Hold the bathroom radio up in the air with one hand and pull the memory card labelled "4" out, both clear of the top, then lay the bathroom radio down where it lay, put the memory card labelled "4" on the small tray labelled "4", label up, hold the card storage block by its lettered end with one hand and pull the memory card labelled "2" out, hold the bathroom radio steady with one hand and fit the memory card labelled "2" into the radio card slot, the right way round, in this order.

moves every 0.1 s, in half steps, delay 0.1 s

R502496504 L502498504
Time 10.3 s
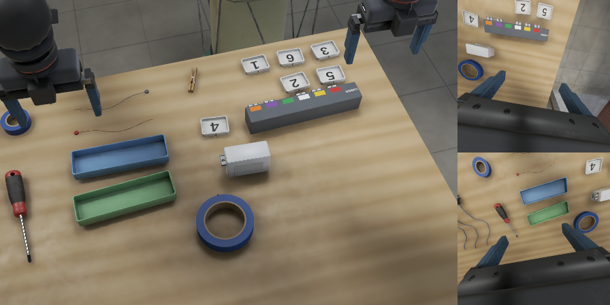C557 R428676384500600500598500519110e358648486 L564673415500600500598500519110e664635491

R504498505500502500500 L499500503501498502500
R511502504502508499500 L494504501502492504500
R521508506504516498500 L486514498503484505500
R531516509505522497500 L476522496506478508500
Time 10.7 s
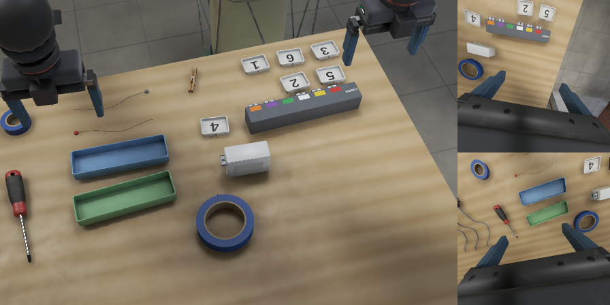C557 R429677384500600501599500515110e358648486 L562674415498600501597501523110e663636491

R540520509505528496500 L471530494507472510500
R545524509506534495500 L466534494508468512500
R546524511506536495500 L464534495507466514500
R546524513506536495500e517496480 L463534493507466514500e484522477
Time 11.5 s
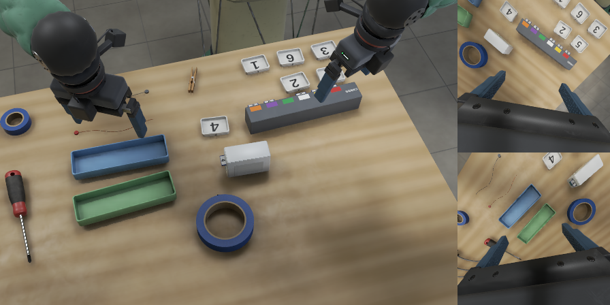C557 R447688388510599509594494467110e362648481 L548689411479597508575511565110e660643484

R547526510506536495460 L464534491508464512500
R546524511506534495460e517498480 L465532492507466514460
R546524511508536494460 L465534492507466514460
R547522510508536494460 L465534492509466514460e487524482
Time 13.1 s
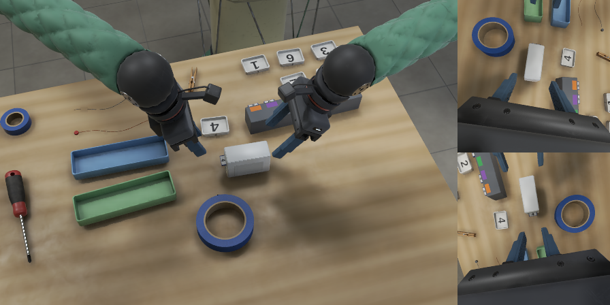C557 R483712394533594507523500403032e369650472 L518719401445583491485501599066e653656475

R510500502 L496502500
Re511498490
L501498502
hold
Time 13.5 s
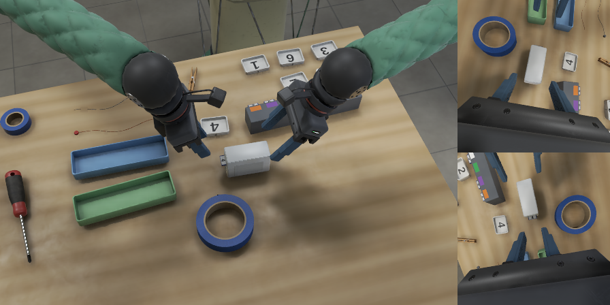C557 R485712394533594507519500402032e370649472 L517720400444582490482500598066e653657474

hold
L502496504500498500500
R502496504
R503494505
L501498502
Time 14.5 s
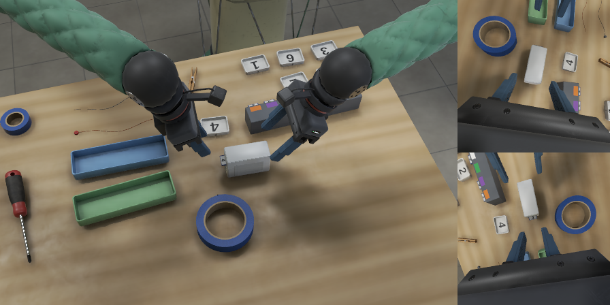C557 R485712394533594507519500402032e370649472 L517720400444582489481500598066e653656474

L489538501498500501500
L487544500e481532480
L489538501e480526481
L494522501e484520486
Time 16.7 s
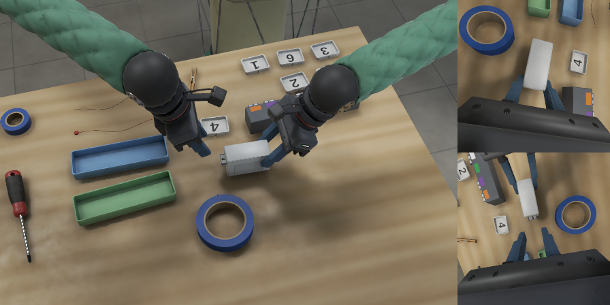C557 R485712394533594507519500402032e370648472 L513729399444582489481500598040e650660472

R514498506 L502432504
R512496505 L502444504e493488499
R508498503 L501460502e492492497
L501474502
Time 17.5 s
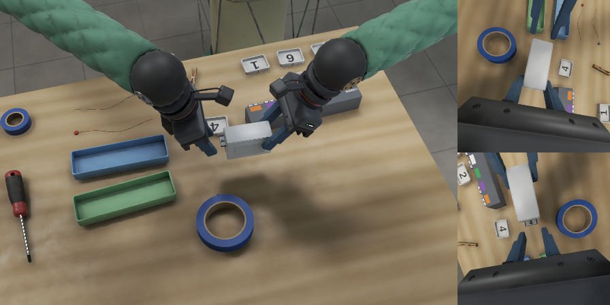C557 R488713395533594506519500402032e371648471 L513714399444582489481500598040e650653474

hold
hold
L503492505
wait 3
R509496505
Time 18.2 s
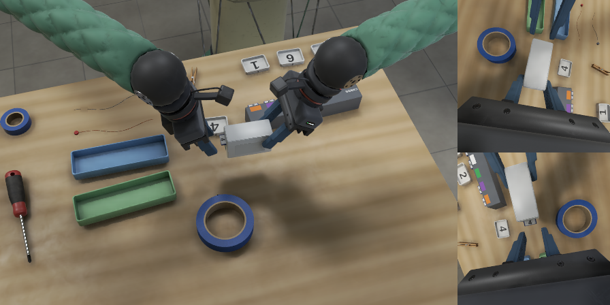C557 R488712395533594506519500402032e371648471 L513713400444582489481500598040e650653474

R516494506499500498500
R519494506
R517496507
R514496506
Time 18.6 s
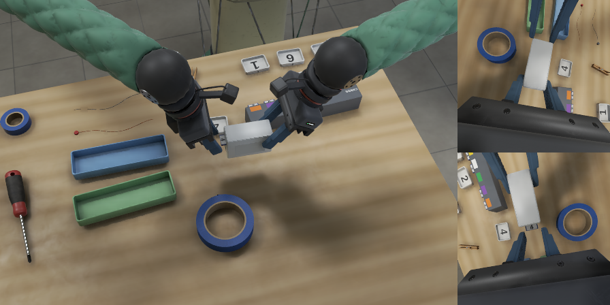C557 R491712395534594506519500402032e372648470 L513713400444582489481500598040e650653474

R509494505
hold
hold
R503496501500500500468
hold
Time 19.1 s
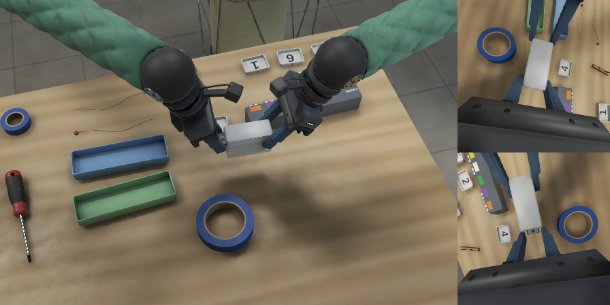C557 R492712396534594506519500402032e373647469 L513713400444582489481500598040e650653474

R502498504
hold
hold
R501496502
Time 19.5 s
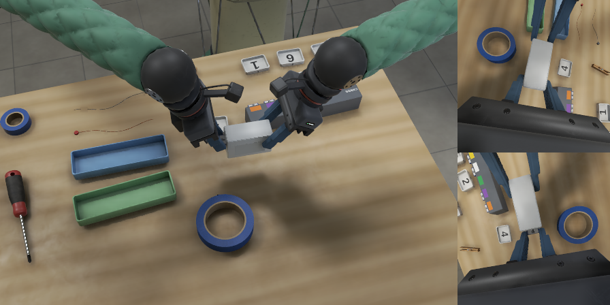C557 R492712396534594506518500402023e373647469 L513713400444582489481500598040e650653474

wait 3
R496498502
R492498502
R481498498
R472496498
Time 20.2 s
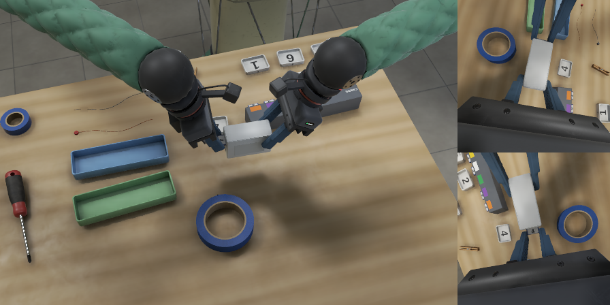C557 R491712396535594506519500402023e372648470 L513713400444582489481500598040e650653474

R462496496e492508506
R460496495e492508506
R467496496e495508503
R479498499
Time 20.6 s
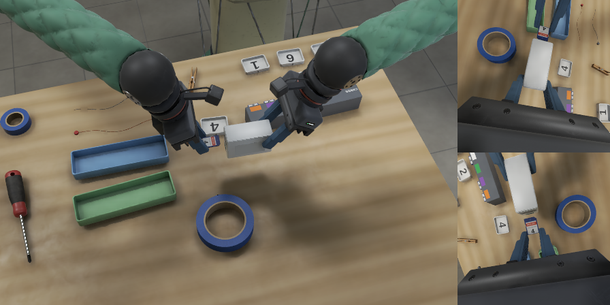C557 R483712394534594506519500402023e369649473 L513713400444582489481500598040e650653474

R491498500
hold
hold
hold
L501506502
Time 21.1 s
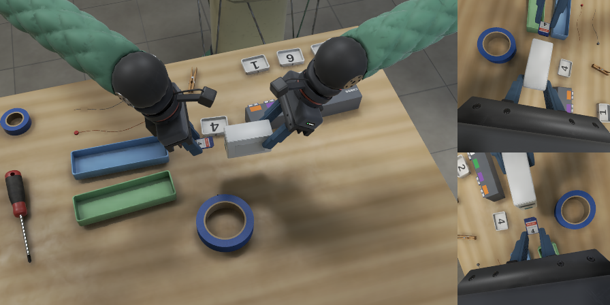C557 R481712394534594506518500402023e367650474 L513713400444582489481500598040e650653474

L501518502
L501534502
L501546502
L501550502
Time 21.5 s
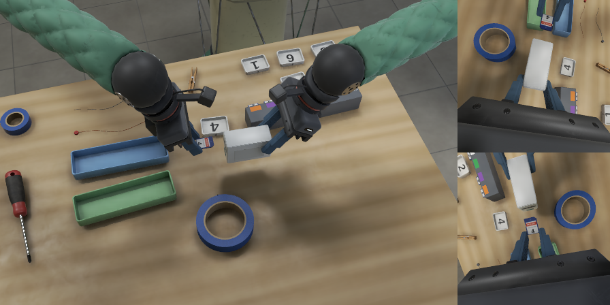C557 R481712394534594506518500402023e367650474 L513719400444582489481500598040e650655473

L501546502e491532486
L501536502e492526488
L500526504e493522490
L502516504
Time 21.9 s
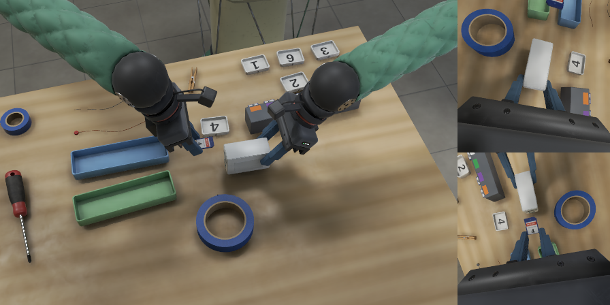C557 R481712394534594506519500402023e367650474 L513729400444582489481500598040e650659472

L501510502498500501528
hold
hold
hold
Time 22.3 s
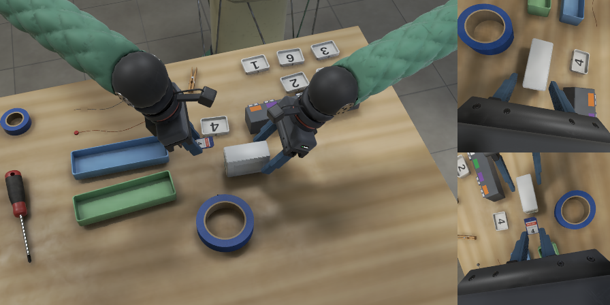C557 R481712394534594506519500402023e367650474 L513731400444582489481501598068e650661471

hold
hold
R502498508499500503500 L505482502
R503500516498500505500 L511464504
R506502530498500510500 L518438509
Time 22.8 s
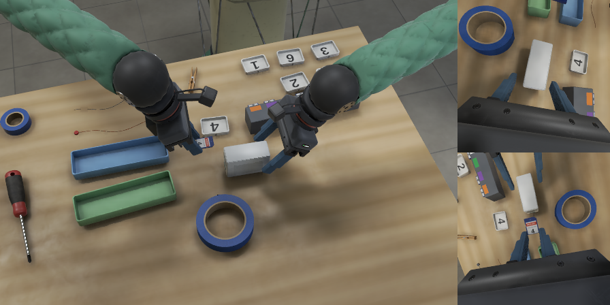C557 R481713394533594506518500402023e367649474 L513729399443582488481501598068e650660472

R508504543498502514500 L529420515502500499500
R509508556497502517500 L552436535502498499500e540478532
R509512564497502521500 L572464556500496500500e564486549
R510516571498504523500 L585486570500496500500e575498557
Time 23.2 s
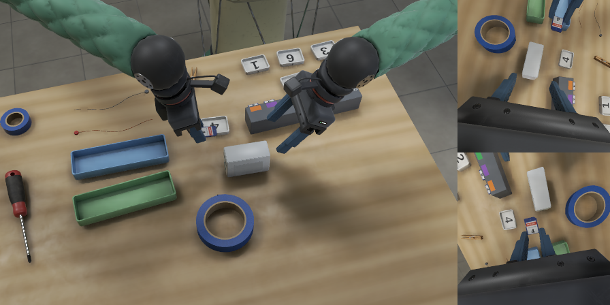C557 R482715404523597504517500402023e367647475 L522716405444582488480500598068e656654477

R512518570496504524500 L589496572500496500500e580506563
R508522567498504523500 L589502572500496500500e580510568
R507526561499502521500 L590504574500496500500e578514573
R506532544498502514500e518506478 L587504573502496499500e574516575
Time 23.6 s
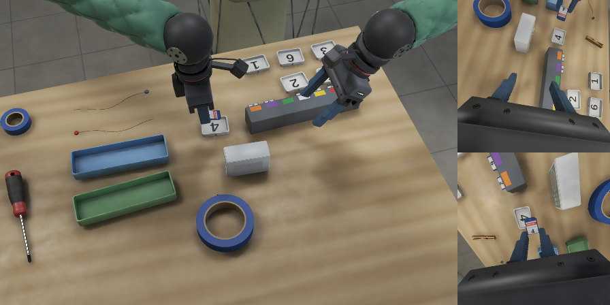C557 R484720419505600501514500401023e371641475 L542716422444582486476501597068e678653497

R504536527498500510500e511528472 L589504572502496499500e574520579
R503534514500500504500e508530476 L585504570502496499500e571522581
R502528508 L580506568500496500500e562524581
R500518504 L564514553e547524564
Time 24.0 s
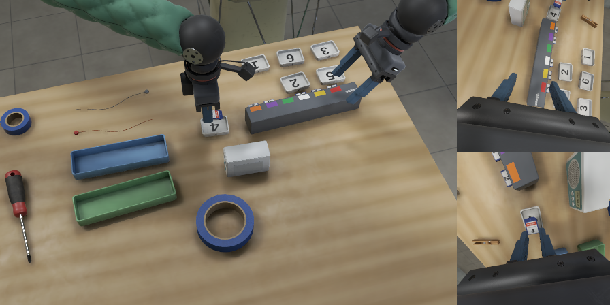C557 R485727423500600500514500401023e371644472 L558717435445582484473501596068e690655512

R501510502 L545522538502498499500
R500504500 L523524520
L508522507
L499514503
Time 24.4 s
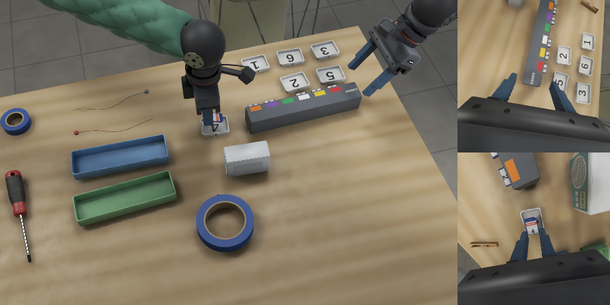C557 R485730423500600500514500401023e371646472 L566723442445582484472500596068e698659523

hold
R500496504 L499496503
hold
hold
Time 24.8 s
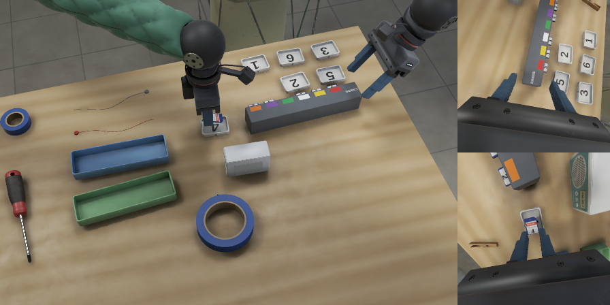C557 R485730423500600500514500401023e371646472 L566723442445582484472500596068e698660523

L501498502
hold
L500498500
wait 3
R501508502
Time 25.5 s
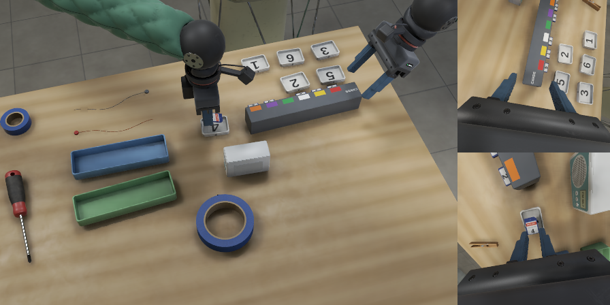C557 R485730423500600500514500401023e371646472 L566723441445582484472500596068e698660523

R500518500
R500524500499500503500
R500522500 L499498503
R500516500
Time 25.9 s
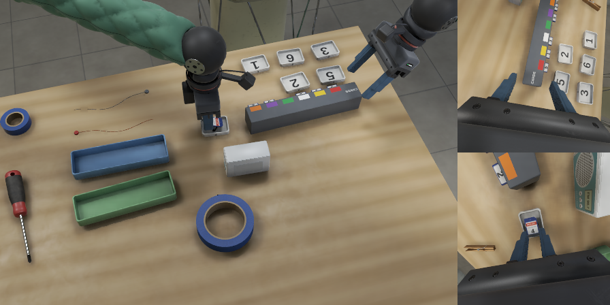C557 R485734423499600500514500401023e372647471 L566723441445582484472500596068e698660523

R500508500500500500510
R499502503500500500504
hold
R501498502
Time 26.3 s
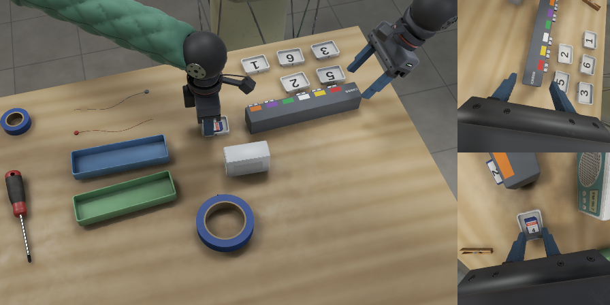C557 R485736423499600500514500401033e372648470 L566723441445582484472500596068e698660523

hold
hold
hold
hold
R499484503 L496510500
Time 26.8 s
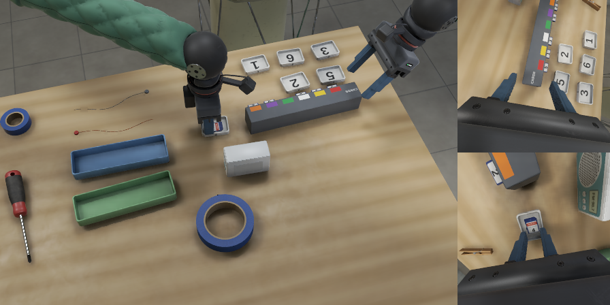C557 R485736423499600500514500401027e372648470 L566723441445582484472500596068e698660523

R500468504 L493524499
R505454506498508496500e503484505 L488536497
R511450508497516495500e501480506 L485542496498500501500
R516464514495526494500 L486536498
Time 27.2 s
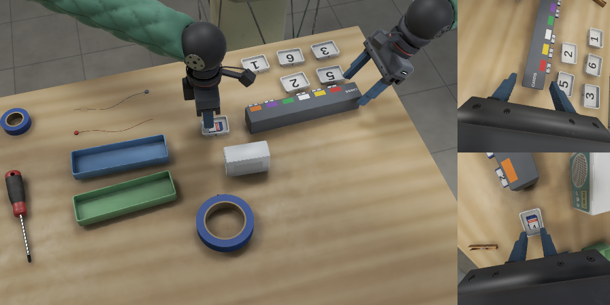C557 R485730423501600499510499401027e372646471 L564730441445582484472500596068e697661520

R520486517494532492500 L493524499500500500460
R520498519493534490500 L498510501500500500460
R520498519495534489500 L499500503500500500460
R520498519495534489500e504496498 L499496503500500500460
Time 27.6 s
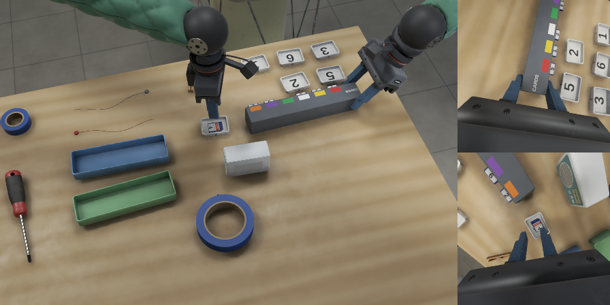C557 R489727427506600494487495401027e370645473 L563734440445582484472500596043e696663517

R520498519493534490500 L499496503500500500490
R520498519493534490500 L501496502500500500490
R520498519493534490500 L501496502500500500490
R520500517493534490500
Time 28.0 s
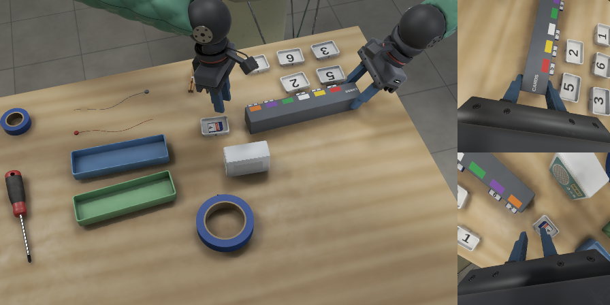C557 R494727430512598487461492408027e370644474 L563734440445582484472500596044e696663517

R520500517493534490500e512494492
R520498519493534490500e514490491
R520496519493534490500e514492489
R520498519495534489500e515494486
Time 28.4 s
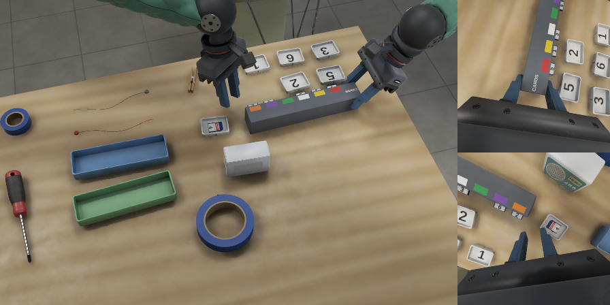C557 R498727434514597479439491421027e371642474 L563734440445582484472500596044e696664517

R518500518495534489500e518492487
R518498518493536490500e519494484
R520498517493536490500e522494481
R520498517493534490500e525494479
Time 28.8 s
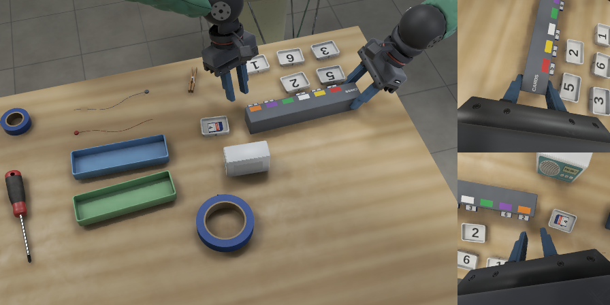C557 R502728437515594470420494440027e373640472 L563734440445582484472500596044e696663517

R518498518493534490500e525494479
R515498517493532490500e528494480
R516500514494530492500
R514504502496524493500
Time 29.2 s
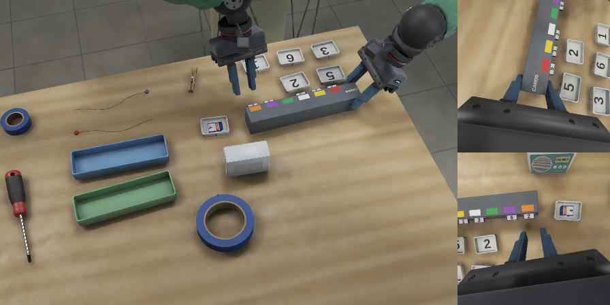C557 R505728440513592462408498461027e378638469 L563734440445582484472500596044e696663517

R514510491497518495500
R511512486
R506510486
R502504490
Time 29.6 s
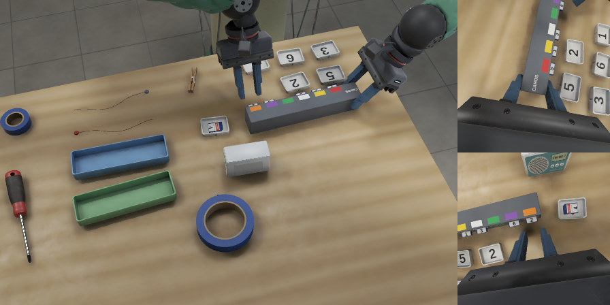C557 R508730438512591460404500472027e383638465 L563734440445582484472500596044e696663517

R499500498500502500500
hold
hold
R500502496 L499498503
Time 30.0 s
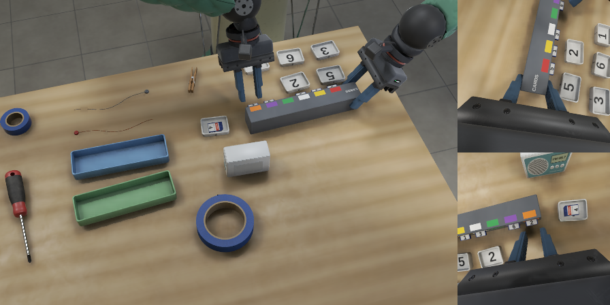C557 R508731437512591460404500472027e383639464 L563734440445582484472500596044e696663517

R502504490 L499500503
R504504485e511502490
R504500485
R502498490
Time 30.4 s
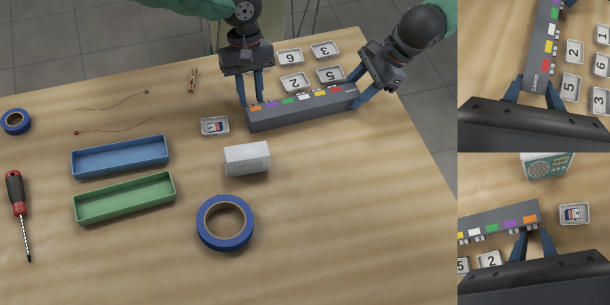C557 R509732435512591460404500472027e384639463 L563734440445582484472500596044e696664517

R502496495
hold
hold
hold
R501498502498500501473
